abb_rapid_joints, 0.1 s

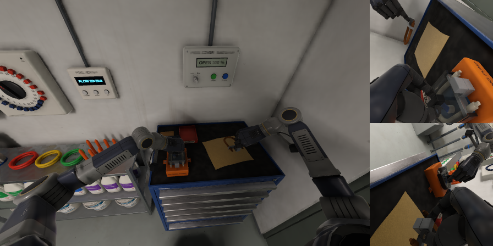R joints 62 64 -57 79 97 -96 -101, 504 -301 136, 40 11 -91, -26 97 0, 9, tips 16 29 124, 16 61 126, 7 45 62, -10 43 56, -22 42 51. L joints 33 66 -80 93 68 -55 -38, 528 2 90, 41 -1 -91, -6 100 -4, 3, tips 15 -33 124, 17 -56 126, 6 -45 63, -10 -43 56, -22 -42 51. Torso joints 684. Base. Camera 119 -8 598, 79 -6 -62, -8 -100 0
T_ROB_R: MoveAbsJ [62.2,64.0,-57.3,78.5,97.2,-96.3,-100.7], vmax, fine, tool0;
T_ROB_R: g_MoveTo 8.5;
T_ROB_R: Set_thumb [16.4,29.2,123.9];
T_ROB_R: Set_index [15.7,60.5,125.7];
T_ROB_R: Set_middle [6.7,45.0,62.5];
T_ROB_R: Set_ring [-10.4,42.8,56.2];
T_ROB_R: Set_little [-22.1,42.2,50.9];
T_ROB_L: MoveAbsJ [32.8,66.0,-80.3,93.2,68.3,-54.6,-38.4], vmax, fine, tool0;
T_ROB_L: g_MoveTo 2.6;
T_ROB_L: Set_thumb [14.9,-32.9,124.0];
T_ROB_L: Set_index [17.1,-56.2,125.6];
T_ROB_L: Set_middle [6.5,-44.7,62.7];
T_ROB_L: Set_ring [-10.1,-43.4,55.7];
T_ROB_L: Set_little [-21.9,-42.3,51.1];
Set_torso [684.2];
Set_base [0.0,0.0,0.0];

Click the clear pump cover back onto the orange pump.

T_ROB_R: MoveAbsJ [62.4,64.0,-57.2,78.9,97.3,-96.4,-100.5], vmax, fine, tool0;
T_ROB_R: g_MoveTo 0.0;
T_ROB_R: Set_thumb [17.7,46.2,118.6];
T_ROB_R: Set_index [18.5,43.0,119.4];
T_ROB_R: Set_middle [6.6,45.0,62.4];
T_ROB_R: Set_ring [-10.7,43.0,56.1];
T_ROB_R: Set_little [-21.7,42.2,50.8];
T_ROB_L: MoveAbsJ [32.6,66.4,-79.8,93.3,68.7,-55.2,-38.4], vmax, fine, tool0;
T_ROB_L: g_MoveTo 0.0;
T_ROB_L: Set_thumb [16.7,-47.9,119.1];
T_ROB_L: Set_index [19.1,-40.2,119.4];
T_ROB_L: Set_ring [-10.3,-43.7,55.5];
T_ROB_L: Set_little [-21.2,-41.4,51.7];
Set_base [-0.1,0.1,0.0];
